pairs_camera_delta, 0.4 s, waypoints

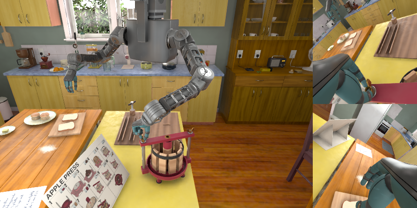R -572 -98 1331, 1 91 42, -15 42 -90, 36, tips 15 22 124, 24 72 126, 6 72 125, -10 40 66. L -69 170 971, 1 90 43, 73 28 -62, 3, tips 17 -34 123, 16 -60 124, 6 -44 69, -10 -40 61. Base. Camera 1692, 0 -90 -44

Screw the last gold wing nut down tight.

R: position x=+0 y=+0 z=-1 grip=+1 thumb thumb_x=+0 thumb_y=+0 thumb_z=+0 index index_x=+0 index_y=+0 index_z=+0 middle middle_x=+0 middle_y=+0 middle_z=+0 ring ring_x=+0 ring_y=+0 ring_z=+0 | L: position x=+0 y=-1 z=-1 rotation rx=+0.0 ry=-0.1 rz=+0.0 grip=+1 thumb thumb_x=-2 thumb_y=+1 thumb_z=+0 index index_x=+0 index_y=-1 index_z=+0 middle middle_x=+0 middle_y=+0 middle_z=-2 ring ring_x=+0 ring_y=-1 ring_z=-1 | base forward=+0 left=+0 turn_left=+0.0
